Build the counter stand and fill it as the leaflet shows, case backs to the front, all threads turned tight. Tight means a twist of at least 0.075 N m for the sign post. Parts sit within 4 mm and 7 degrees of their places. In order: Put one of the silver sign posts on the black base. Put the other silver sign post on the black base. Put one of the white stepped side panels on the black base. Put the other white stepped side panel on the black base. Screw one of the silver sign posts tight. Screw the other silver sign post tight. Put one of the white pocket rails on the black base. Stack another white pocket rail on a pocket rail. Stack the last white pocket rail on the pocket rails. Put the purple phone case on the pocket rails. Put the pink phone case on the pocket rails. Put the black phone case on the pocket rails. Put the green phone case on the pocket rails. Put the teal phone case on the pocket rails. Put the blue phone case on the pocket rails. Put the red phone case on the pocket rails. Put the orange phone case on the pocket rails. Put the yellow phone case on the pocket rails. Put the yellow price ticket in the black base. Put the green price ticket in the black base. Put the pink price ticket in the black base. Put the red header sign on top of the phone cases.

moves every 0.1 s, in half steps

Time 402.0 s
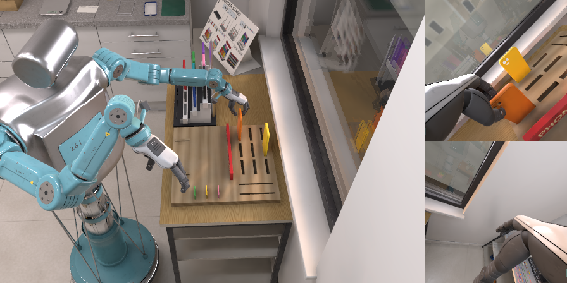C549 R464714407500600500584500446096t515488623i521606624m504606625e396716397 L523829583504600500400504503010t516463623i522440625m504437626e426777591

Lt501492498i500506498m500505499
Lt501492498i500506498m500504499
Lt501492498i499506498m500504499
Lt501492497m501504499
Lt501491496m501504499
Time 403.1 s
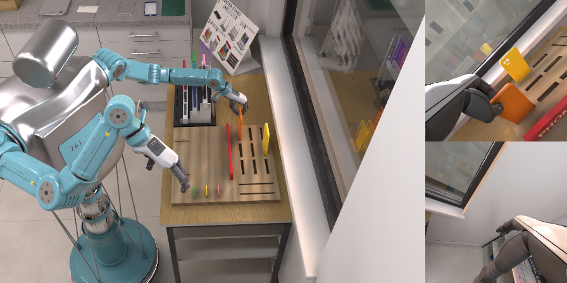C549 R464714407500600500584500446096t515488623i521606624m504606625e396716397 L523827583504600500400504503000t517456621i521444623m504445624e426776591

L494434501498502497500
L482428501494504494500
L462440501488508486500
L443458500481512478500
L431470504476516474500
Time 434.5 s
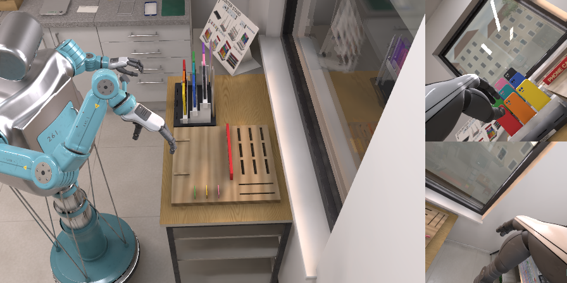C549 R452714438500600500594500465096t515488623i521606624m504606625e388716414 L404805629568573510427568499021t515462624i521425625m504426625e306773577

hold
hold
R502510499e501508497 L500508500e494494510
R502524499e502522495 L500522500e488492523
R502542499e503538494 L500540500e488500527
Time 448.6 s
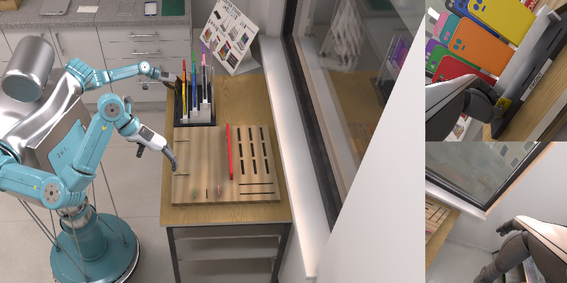C549 R452734438500600500594500465096t515488623i521606624m504606625e390734409 L445855659529592525404528507000t517458622i521444623m504445623e355799608

L506508499
hold
Lm501504499
hold
hold
Lt499504500i499497500m500497500
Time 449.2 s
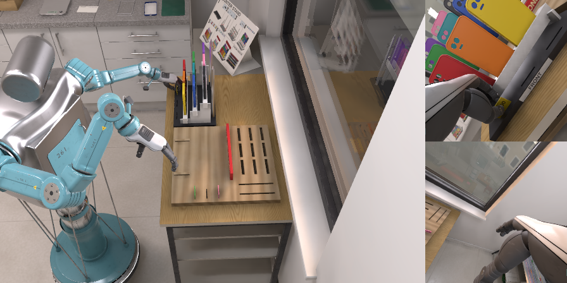C549 R452734438500600500594500465096t515488623i521606624m504606625e390734409 L446856659529592524404528507000t516459622i521444623m505445624e356799608

Lt500504500
Lt500504500m499497500
Lt500506501i500497500m499497500
Lt499507501i501495501
Li501498501m500499501
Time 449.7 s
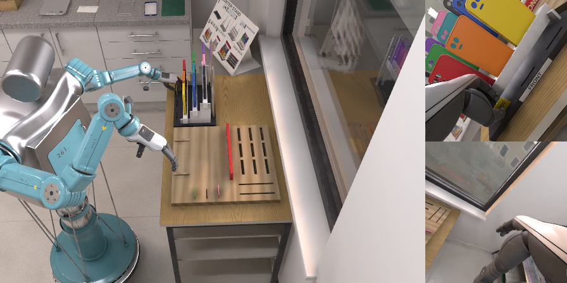C549 R452734438500600500594500465096t515488623i521606624m504606625e390734409 L446856659529592524404529507011t516466623i521439623m504441624e356800608

Lt499504501i500502500
Lt499502501i500503500
Lt499502501
hold
Li500500501
hold
Li500499501
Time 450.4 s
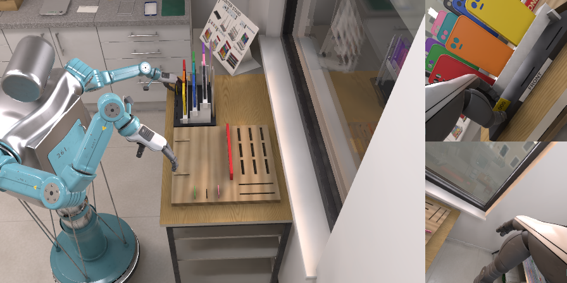C549 R452734438500600500594500465096t515488623i521606624m504606625e390734409 L446856659529592524404529507015t514471624i521441624m504441625e356800608

L500486500i500498501
L498460501i500498501
L489436492496502500500i500498501
L472426479491508500500
L464434460485514502500
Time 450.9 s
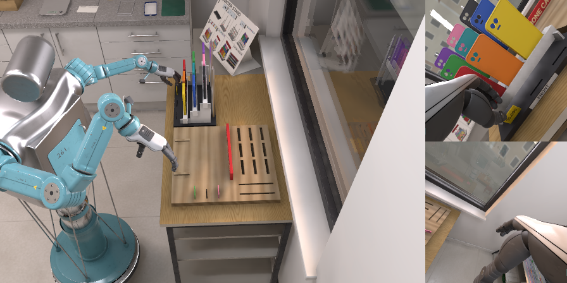C549 R452734438500600500594500465096t515488623i521606624m504606625e390734409 L443845657530593521404529508016t514471624i521438626m504441625e349795611

L469450444477522504500
L475464431471526505500
L478470428471528505500
L478470423470528503500
L476468420468528504500e487486505
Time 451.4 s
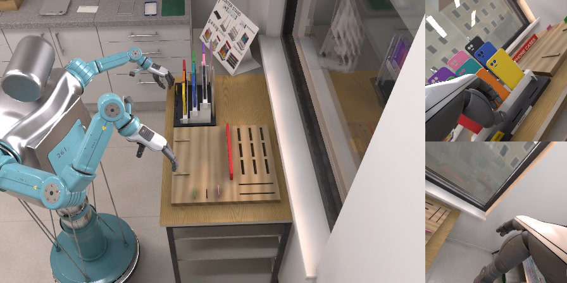C549 R452734438500600500594500465096t515488623i521606624m504606625e390734409 L436834636527596489407529524017t514471624i521438626m504441625e342791612

L476468412469528506500
L480468402472526507500
L491478393475522505500
L508492390480518504500
L523504389485514506500
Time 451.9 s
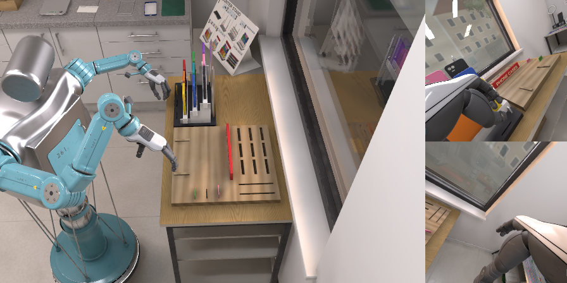C549 R452734438500600500594500465096t515488623i521606624m504606625e390734409 L434828609518592464412531535017t514471624i521438626m504441625e339790611

L533512390490512506500e521512500
L538516392490510503500e528514501
L538520392490508503500
R500500500 L538518392495506503500
L538518392498504505500
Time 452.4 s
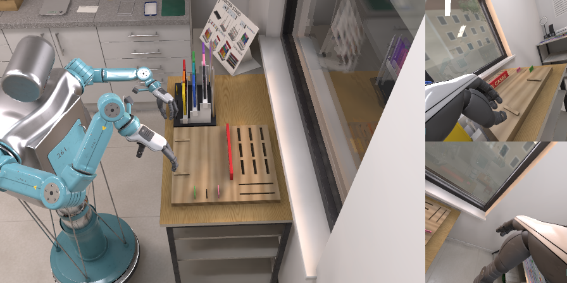C549 R452734438500600500594500465096t515488623i521606624m504606625e390734409 L443833580511590457413530540017t514471624i521438626m504441625e346794611

L538518392502500503500
L538518392505496504500
L537518390509494504500
L536518388511492503500e557546462
L536516388515490503500e557564434
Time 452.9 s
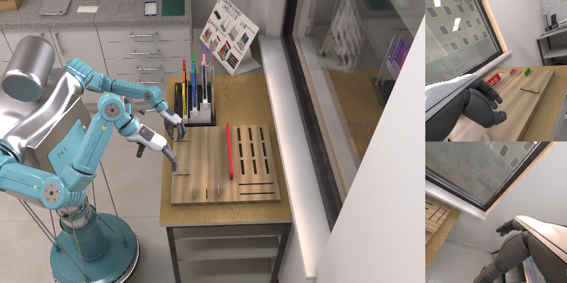C549 R452734438500600500594500465096t515488623i521606624m504606625e390734409 L453838551509593464411523538017t514471624i521438626m504441625e360801607

L538516387518488504500e558572411
L539516389522484502500
L539518389524482503500
L539516389527480503500
L537516390531478503500
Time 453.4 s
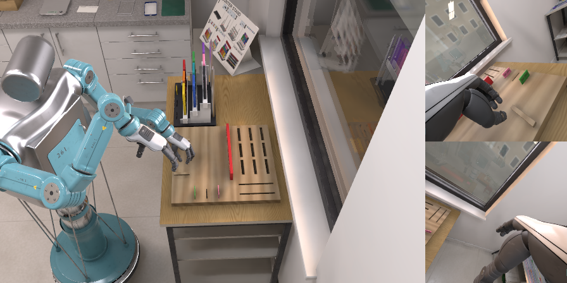C549 R452734438500600500594500465096t515488623i521606624m504606625e390734409 L463843523509599486405513528017t514471624i521438626m504441625e376817579

L535516394533476502500e568516371
L532514397533476502500e581494398
L532514405533476502500e593474416
L532514409533476502500e597458416
L527512421529480502500e582454418
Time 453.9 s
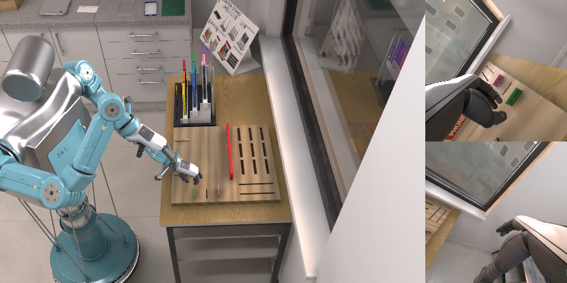C549 R452734438500600500594500465096t515488623i521606624m504606625e390734409 L472847498506598517400504509017t514471624i521438626m504441625e398814552

L522508440522484502500e561458429
L514506463513490499500e536470455
hold
hold
L500500500
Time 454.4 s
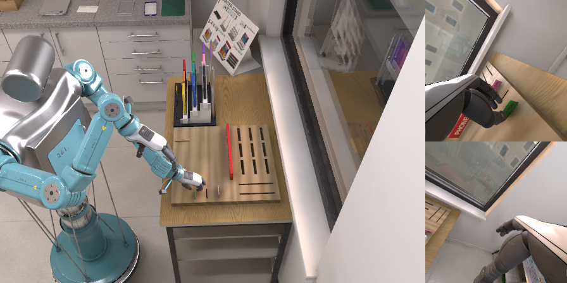C549 R452734438500600500594500465096t515488623i521606624m504606625e390734409 L474848492504597526400504503017t514471624i521438626m504441625e407808542

hold
hold
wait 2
L497506499501500497500t501502500i500495500m500493501
L496512497500500496500
L496520497t501502500
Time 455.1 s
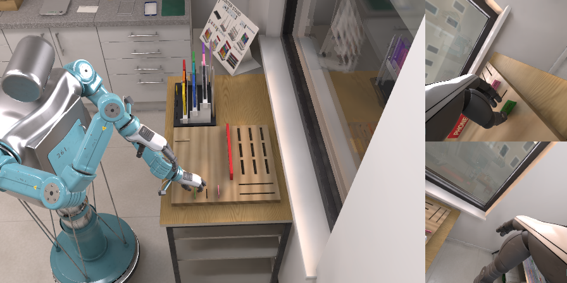C549 R452734438500600500594500465096t515488623i521606624m504606625e390735409 L474849492506597525400505503023t515472624i521434626m504435626e407808542

L497524499i500499500
L498526501
L498522501
L498514501
hold
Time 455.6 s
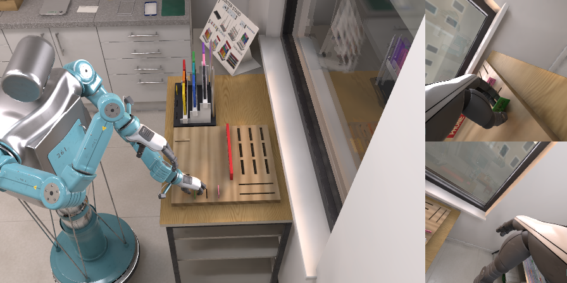C549 R452734438500600500594500465096t515488623i521606624m504606625e390735409 L474854492506597525400505503024t515473624i521433626m504434626e405809542

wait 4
L502498499
hold
hold
hold
Lt499497500i501503500m500504499
Lt501490498i501506499
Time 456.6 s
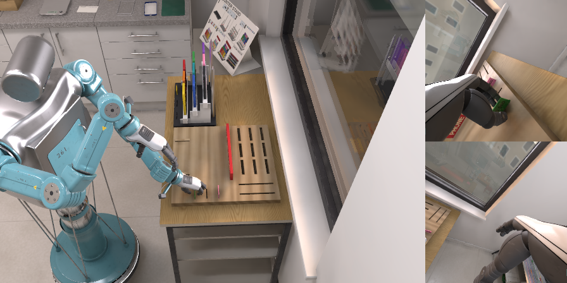C549 R452734438500600500594500465096t515488623i521606624m504606625e390735409 L474854492506597525400505503021t515471624i522435626m504435625e405809541

Lt501490498m500504500
Lt502490498i500506499m500504500
Lt501492498i500506498m500504499
Lt501492498i499506498m500505499
Lt501492498i499506498m500505499
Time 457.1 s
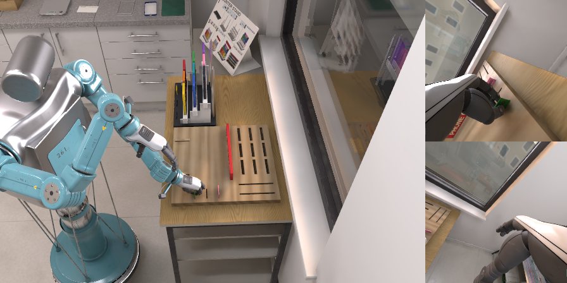C549 R452734438500600500594500465096t515488623i521606624m504606625e390735409 L474854492506597525400505503001t517458621i522443624m504442624e405809541

Lt501493498i499506498m500504499
Lt501493497m501505498
Lm501505497
Lm501506497
hold
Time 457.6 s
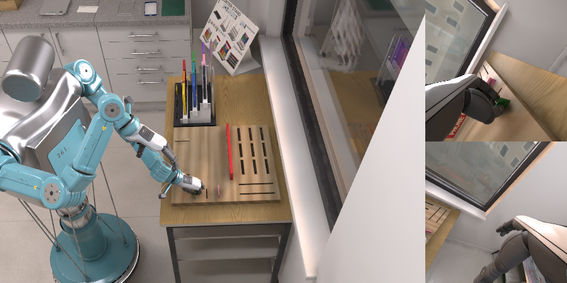C549 R452734438500600500594500465096t515488623i521606624m504606625e390735409 L474854492506597525400506503000t517458621i521444623m505445624e405809541

hold
L500472500
L499444503
L495428519495504503500
L487432539486510508500e512502562
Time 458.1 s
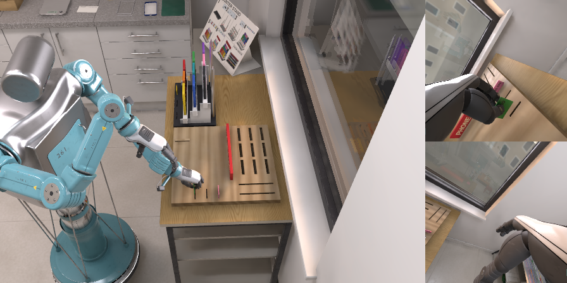C549 R452734438500600500594500465096t515488623i521606624m504606625e390734409 L473843494506597523400504505000t517458621i521444623m505446623e406809544

L480460564480516513500e501508593
L475488578475518516500e483512610
L471504587473520517500
L468504591472520516500
L468504598472520516500
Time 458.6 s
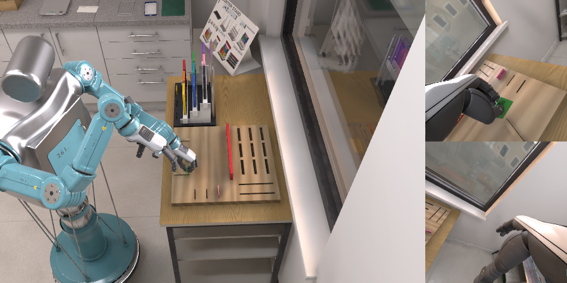C549 R452734438500600500594500465096t515488623i521606624m504606625e390735409 L465840514494600499403495523000t518458621i521444623m505446623e401811572

L466506604472520516500
L464506607476518514500
L462506608479516512500
L461506606482512508500
L461506606485510506500
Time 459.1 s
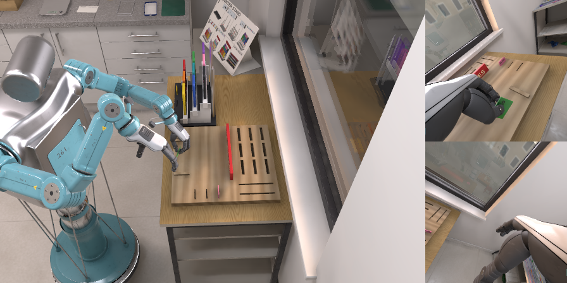C549 R452734438500600500594500465096t515488623i521606624m504606625e390735409 L455841541484597481408492538000t518458621i521444623m505446623e385802602

L461506606490508503500
L460506605494506501500e429452558
L460506605497502499500
L458508606501498497500
L457508604505496493500
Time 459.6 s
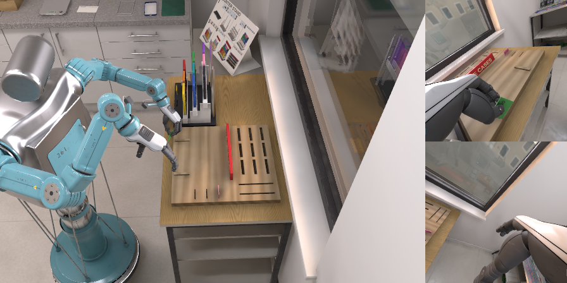C549 R452734438500600500594500465096t515488623i521606624m504606625e389734409 L444843569485596478409495540000t517458621i521444623m505446623e366790617

L457506604510494490500
L457506604514492488500
L459506603513490486500
L467506605516488484500
L478506604520486482500
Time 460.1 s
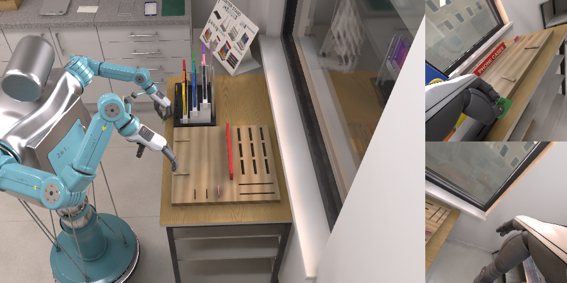C549 R452734438500600500594500465096t515488623i521606624m504606625e390734409 L435844596500599489405503532000t517458621i521444623m505446623e344784617

L494506597523482480500
L508506585525480479500
L518506573525480479500
L522504564524480477500
L521504559526480476500
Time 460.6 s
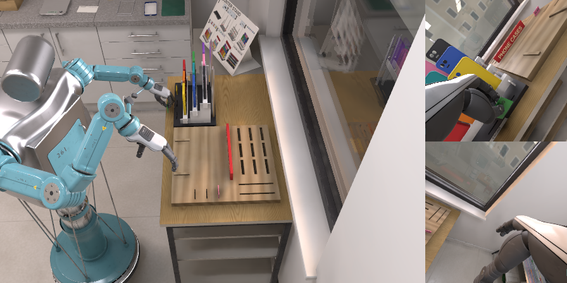C549 R452734438500600500594500465096t515488623i521606624m504606625e390734409 L438845618519597512403516517000t517458621i521444623m505446623e336788611

L519504556526480476500
L518506554525480479500
L518506552525480479500
L518508552525480479500
L516510546523482480500
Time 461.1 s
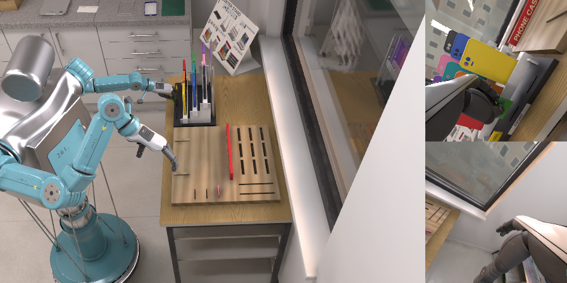C549 R452734438500600500594500465096t515488623i521606624m504606625e390734409 L443847633532587538405532506000t518458621i521444623m505446623e336801599

L511522528516488487500
L504534511
L502526503
L501510502502500499500
L500500500
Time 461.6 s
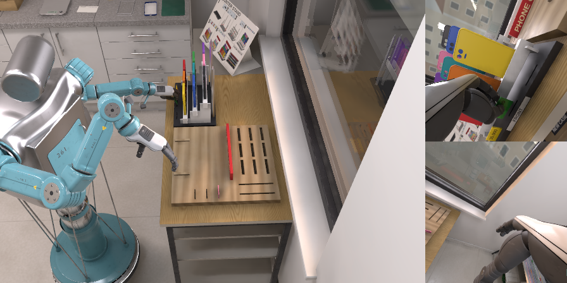C549 R452734438500600500594500465096t515488623i521606624m504606625e390734409 L444851636534583543407536504000t518458621i521444623m505446623e339806594

hold
hold
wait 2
L500502500499514498500
L499506503498524497500
L496510505496520497500
